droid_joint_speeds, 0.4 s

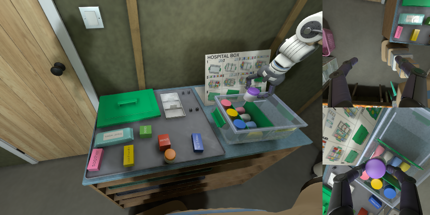R joints 117 69 -115 77 -77 0 -102, 425 -589 203, 25 -12 -96, -92 -33 -20, 45, tips 0 -31 146, 0 31 146. L joints 154 32 -139 95 -82 49 -137, 369 354 382, 0 0 -100, 0 -100 0, 91, tips 0 54 146, 0 -53 147. Torso joints 529. Base. Head -18 46. Camera 96 -24 600, 66 -22 -72, -31 -95 0

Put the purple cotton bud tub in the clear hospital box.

[0.00, 0.00, 0.00, -0.01, 0.01, 0.00, -0.01, 0.76, 0.000, 0.000, 0.000, 0.000, 0.000, 0.000, 0.00, -0.01, 0.01, 0.00, 0.00, 0.00, 0.01, 0.27, 0.000, 0.000, 0.000, 0.000, 0.000, 0.000, 0.000, 0.000, 0.000, 0.000, 0.00, 0.00]
